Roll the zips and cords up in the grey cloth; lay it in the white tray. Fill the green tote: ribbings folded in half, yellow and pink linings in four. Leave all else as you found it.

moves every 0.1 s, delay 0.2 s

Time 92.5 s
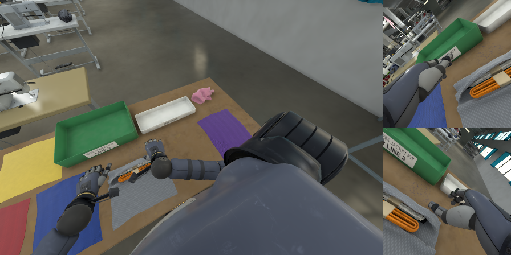C556 R454652313489597520452477585041t570573598i525630610m504629621r484616619l465597605e550630286 L404652281489597520548523415000t564404580i523419604m505416611r487422606l468432591e397602174 E460556

Rt495504497i500492506m501504496r500501499l500502497
Rt501498501i498470513m501484509r501488509l500497502
Rt504496503i497452508m501455513r503467513l502484507
Rt505494504i497454499m500445504r504449507l505466507
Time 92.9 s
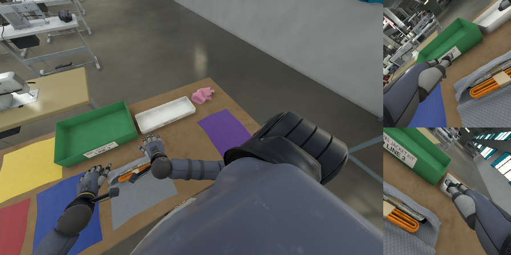C556 R454652313489597520452477585021t559601575i526630608m505646609r483638604l462617591e550630286 L404652281489597520548523415000t564404580i523419604m505416611r487422606l468432591e397602174 E460556

Ri499469491m500455494r503453497l506458499
Rr501471493
Ri500495497m500491496
Rr500495498l501495497
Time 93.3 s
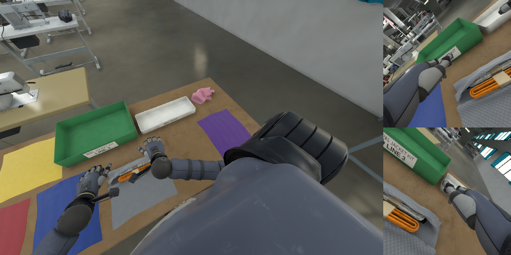C556 R454652313489597520452477585000t563596579i523583606m505590613r487586610l467578596e550630286 L404652281489597520548523415000t564404580i523419604m505416611r487422606l468432591e397602174 E460556

Rt501500500 L500500500500501500500
R497500501499498499500m500499500 L500500503499502499500
R494500502498496499500l500499499 L500500507498504499500
R490500504496493498500 L500500513496507498500
